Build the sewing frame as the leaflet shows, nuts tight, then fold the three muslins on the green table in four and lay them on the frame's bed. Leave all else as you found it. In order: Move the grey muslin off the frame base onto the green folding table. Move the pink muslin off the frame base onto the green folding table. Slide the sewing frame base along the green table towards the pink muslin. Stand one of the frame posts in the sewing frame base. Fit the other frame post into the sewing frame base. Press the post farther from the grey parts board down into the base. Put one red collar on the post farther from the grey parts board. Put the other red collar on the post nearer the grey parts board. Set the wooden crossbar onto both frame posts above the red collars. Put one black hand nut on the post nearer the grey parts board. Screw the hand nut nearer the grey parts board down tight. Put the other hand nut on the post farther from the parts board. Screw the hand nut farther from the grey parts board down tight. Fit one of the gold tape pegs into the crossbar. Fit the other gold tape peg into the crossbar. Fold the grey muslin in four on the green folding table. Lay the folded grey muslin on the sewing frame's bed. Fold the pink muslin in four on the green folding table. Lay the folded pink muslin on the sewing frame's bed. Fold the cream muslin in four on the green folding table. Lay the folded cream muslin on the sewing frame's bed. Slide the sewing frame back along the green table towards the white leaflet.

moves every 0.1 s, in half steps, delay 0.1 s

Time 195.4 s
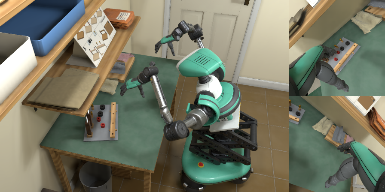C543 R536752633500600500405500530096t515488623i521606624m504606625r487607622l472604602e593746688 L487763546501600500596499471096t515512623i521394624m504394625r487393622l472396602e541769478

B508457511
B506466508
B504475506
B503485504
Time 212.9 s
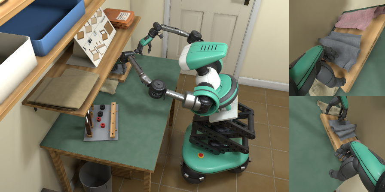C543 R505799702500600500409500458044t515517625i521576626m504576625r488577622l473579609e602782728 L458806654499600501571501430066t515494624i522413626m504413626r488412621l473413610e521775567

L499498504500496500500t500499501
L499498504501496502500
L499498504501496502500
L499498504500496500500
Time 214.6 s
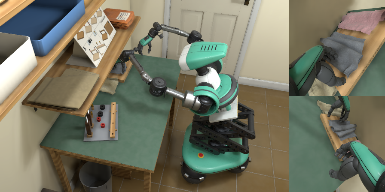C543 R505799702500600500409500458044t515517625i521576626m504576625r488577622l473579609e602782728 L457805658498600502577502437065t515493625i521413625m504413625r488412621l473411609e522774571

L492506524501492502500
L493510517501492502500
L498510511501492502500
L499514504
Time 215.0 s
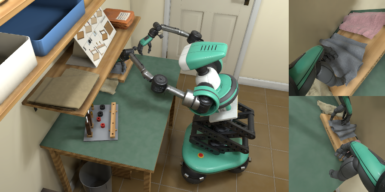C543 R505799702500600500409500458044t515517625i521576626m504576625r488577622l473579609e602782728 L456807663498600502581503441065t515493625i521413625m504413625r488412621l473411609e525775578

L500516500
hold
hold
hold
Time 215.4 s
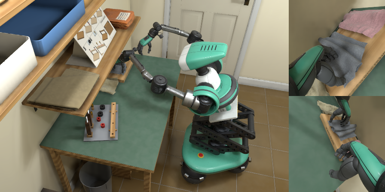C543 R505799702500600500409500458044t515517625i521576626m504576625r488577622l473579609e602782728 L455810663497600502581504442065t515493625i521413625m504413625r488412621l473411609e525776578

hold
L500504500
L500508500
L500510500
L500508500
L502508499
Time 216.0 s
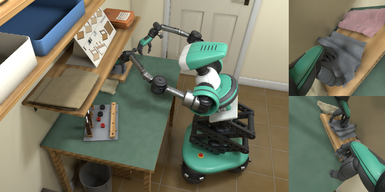C543 R505799702500600500409500458044t515517625i521576626m504576625r488577622l473579609e602782728 L455811663497600502581503442065t515493625i521413625m504413625r488412621l473411609e524777578

L502508499
hold
hold
L498508501t501496500i500507500m500506500r500506500l500504500
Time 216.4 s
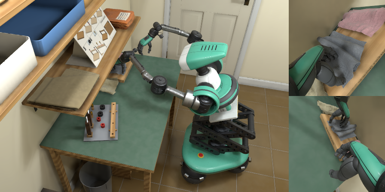C543 R505799702500600500409500458044t515517625i521576626m504576625r488577622l473579609e602782728 L456811663497600502582503442064t514492625i521413625m504413625r488412621l473411609e524777578

Lt501490500i500512500m500511500r500512500l500509500
Lt501489500i500513500m500512500r500512500l500510500
L498508501t501489500i500512500m500512500r500512500l499510499
Lt501500500i500501500m500501500r500505500
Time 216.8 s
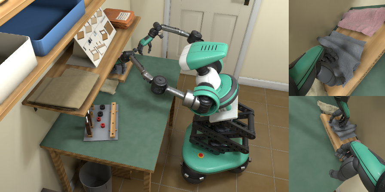C543 R505799702500600500409500458044t515517625i521576626m504576625r488577622l473579609e602782728 L456811663498600502581503442052t514490625i521423625m504422625r488422621l473420610e524777578

Lt501494500i500501500m500500499r500504500l500505500
Lt501489499i500503500m500501500r500503500l500504500
Lt501487499m500503500
Li500504499
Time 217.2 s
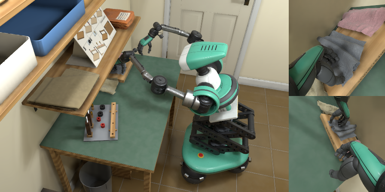C543 R505799702500600500409500458044t515517625i521576626m504576625r488577622l473579609e602782728 L456812663498600502582503442046t514488625i521428625m504426625r488429621l472427609e524777578

Lt502489499i500505499m500504500r500504500l500504500
Lt501490499m500504500r500504500l500504500
Li500504500m500504500r500504500l500504500
Lt501492499i500503500m500504500r500504500l500503500
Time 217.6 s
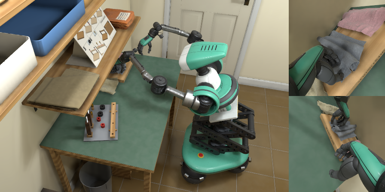C543 R505799702500600500409500458044t515517625i521576626m504576625r488577622l473579609e602782728 L456812663498600502582503442031t515478624i521434624m504431625r488433621l472432609e524777578

Lt501493499i500504500r500504500l500503500
Lm500503499l500503500
Lt501494499i500504499m500503499r500503500l500504500
Li500503500m500503500r500503500
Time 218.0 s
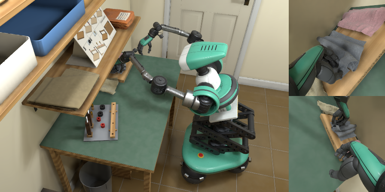C543 R505799702500600500409500458044t515517625i521576626m504576625r488577622l473579609e602782728 L456812663497600502582503442021t515472623i521438624m504434625r488438621l472436609e524777578

hold
Lt500499500r500502500l501502500
Lt500500501m500501500r500502500l500502500
Lt500502501r500502500l500502500
Li500500501r500502500l500502500
Lm500501500r500502500
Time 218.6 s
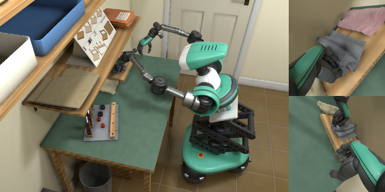C543 R505799702500600500409500458044t515517625i521576626m504576625r488577622l473579609e602782728 L456812663497600502582503442015t515470623i521441625m504438625r488443621l472441609e524777578

Lt500503501
Ll500501500
Lt500502501m500501500r500501500l500501500
hold
Lr500501500l500501500
Lr500501500l500501500
Lt500497500i500503499m500502500
Lt501490498i500507498m500504499l500501500
Lt502483495i500510496m500506498r500501500
Lt502482494i500510496m500506498l500501500
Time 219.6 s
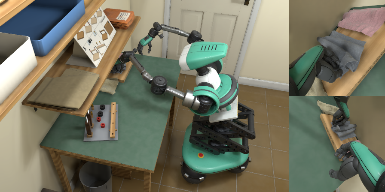C543 R505799702500600500409500458044t515517625i521576626m504576625r488577622l473579609e602782728 L456812663497600502582503442010t515468623i521443625m504441624r488445621l472443609e524777578

Li500507498r500502500l500502500
Lm500503500
Lt501489496i499508498r500502500l500502500
Lt501488496i499509497m500502500r500502500l500502500
Lt501487496m500503500r500503500l500503500
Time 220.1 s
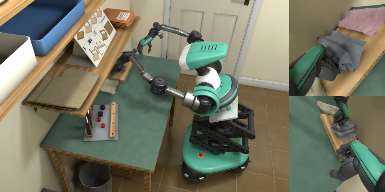C543 R505799702500600500409500458044t515517625i521576626m504576625r488577622l473579609e602782728 L455812663497600502582504442000t516460622i521447624m504448623r488448621l472446609e524777578

Lt501486495i499510496
Lr500502500
Lt501486494i499511496m500503499r500502500l501502500
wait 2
Lt502485494i500512496r500501500l500501500
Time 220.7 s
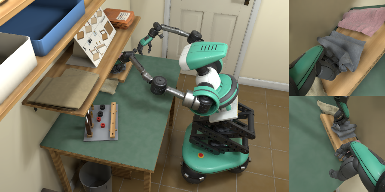C543 R505799702500600500409500458044t515517625i521576626m504576625r488577622l473579609e602782728 L456812663497600502581504442000t515460622i520447625m504450623r488452621l473450609e524777578

L500500500
L500492500t502484494
L501484497m501503499r500501500l500501500
L502476495
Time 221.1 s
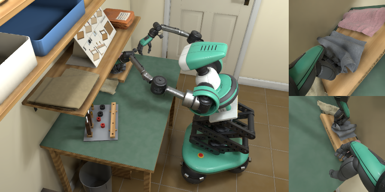C543 R505799702500600500409500458044t515517625i521576626m504576625r488577622l473579609e602782728 L455811663497600502582503442000t516459622i522448625m504450623r488452622l472450609e524777578

L504476492t502484494i498512495
L503482490
L502488487
L501492480m500504498e493488475
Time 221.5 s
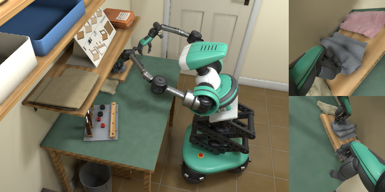C543 R505799702500600500409500458044t515517625i521576626m504576625r488577622l473579609e602782728 L456807661497600502581504442000t516459623i522448625m505450624r488453622l472451609e524775577

L504492475
L504492471
L505496473
L504498475
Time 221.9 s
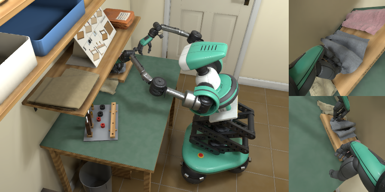C543 R505799702500600500409500458044t515517625i521576626m504576625r488577622l473579609e602782728 L456806656497600502581504442000t516459623i522448625m504450624r488453622l472451609e522773570

L504500482
hold
hold
hold
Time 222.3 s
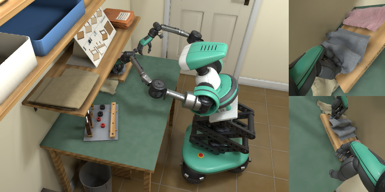C543 R505799702500600500409500458044t515517625i521576626m504576625r488577622l473579609e602782728 L457806653497600502581504442000t516459623i522448625m504450624r488453622l472451609e521773565

hold
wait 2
R495500498500502500500t500495500i500505500m500506500r500505500l500505500 L498498494
R485502495499506503500t500489500i500511500m500511500r500511500l500511500e495490498 L497498486
R478504491499508503500t500486500i500514500m500514500r500514500l500513499e488492496 L494498477
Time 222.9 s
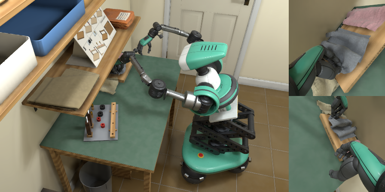C543 R504799702500600500409500459048t515515625i521579626m504579625r488579622l472582610e601782728 L456805653497600502581504442000t516459623i522448625m504450624r488453622l472451609e521773565

R473504489501510502500 L494496472
R470510487500512500500 L494498470
R467508486499512503500 L492498471
R468506488499512503500 L492498471
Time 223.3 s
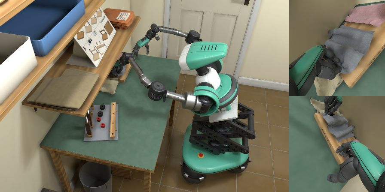C543 R498801700499600500406499466073t515503625i521591626m504591625r488591622l472592608e598781727 L455805647497600502581504442000t516459623i522448625m504450624r488453622l472451609e520774560

R470506487501512502500 L494496472
R470508487501512502500 L494496472
R470508487499512503500 L494498470
R470506487499512503500 L494498470
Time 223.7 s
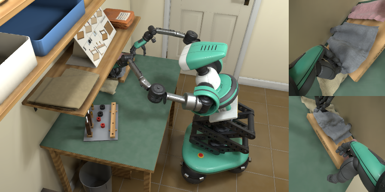C543 R491802697498600500403498475073t515503625i521591626m504591625r488591622l472593608e593780725 L453805641497600502582504442000t516459623i522448625m504450624r488453622l472451609e520774556

R470506487501512502500 L494498470
R475504490501510502500 L494496477
R480504492 L496498482
R490502497500504500500 L499498492
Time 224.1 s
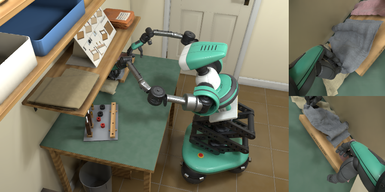C543 R486804695497600500402497482073t515503625i521591626m504591625r488591622l472593608e589780723 L452804636497600502582504442000t516459623i522448625m504450624r488453622l472451609e519775551

R497500499500502500500
hold
hold
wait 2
R495500498t500504500i500496500m500496500r500496500l500497501
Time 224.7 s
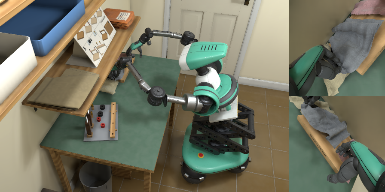C543 R485804695497600500401497483073t515503625i521591626m504591625r488591622l472593608e587780723 L452804635497600502581504442000t516459623i522448625m504450624r488453622l472451609e519775550

R488500496500502500500
R478500491500504500500t500501500i500501500m500499500
R471500489500506500500t500510500i500496500m500497500e473490484
R464500489500506500500t500501500i500499500m500499500e472488482 Le502494499
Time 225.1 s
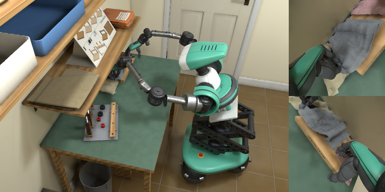C543 R481804694497600499401497485068t515505625i521589626m504588625r488588622l472590609e585780721 L452804635497600502581504442000t516459623i522448625m504450624r488453622l472451609e519775550

R464500489501508502500t500507500i500496500m500498500
R464502489501508502500t500497500i500501500m500501500
R464502489500506500500t500497500
R462502490500506500500i500501500
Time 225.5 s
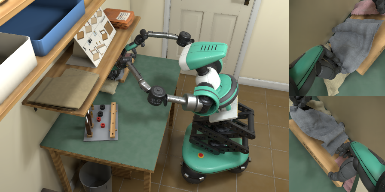C543 R474805692497600500401497490061t515510625i521586626m504587625r488588622l472590609e579778717 L452804635497600502581504442000t516459623i522448625m504450624r488453622l472451609e519774550

R462502490501506502500
R462504490501508502500
R463504492500508500500
R463502492500506500500
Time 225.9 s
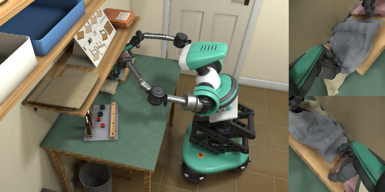C543 R466806690497600500400497495065t515507625i521587626m504587625r488588622l472590609e572777712 L452804635497600502581504442000t516459623i522448625m504450624r488453622l472451609e519774550

R461502491501504502500
R459502492501504502500
R457504492500504500500
R466506493500504500500
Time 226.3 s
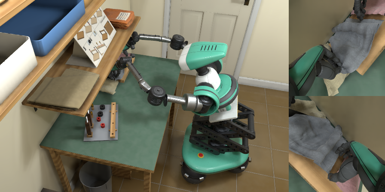C543 R457806688497600500400497498065t515507625i521587626m504587625r488588622l472590609e565777705 L452804635497600502581504442000t516459623i522448625m504450624r488453622l472451609e519774550

R477510496501504502500
R489512500
R496514499
R500508500
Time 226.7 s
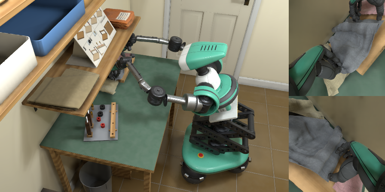C543 R453809688497600500400497500065t515507625i521587626m504587625r488588622l472590609e561778700 L452804635497600502581504442000t516459623i522448625m504450624r488453622l472451609e519774550

hold
hold
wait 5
R502502499
R502504499
